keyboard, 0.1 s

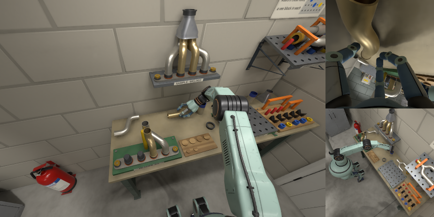R 138 662 602, -66 75 -9, 25 10 -96, 34, tips 0 -58 147, 7 4 147, -7 4 147. Base. Head -14 45. Camera 1461, 0 70 71, 100 0 0

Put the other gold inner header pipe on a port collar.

> a5 f5 s1 k2 x1
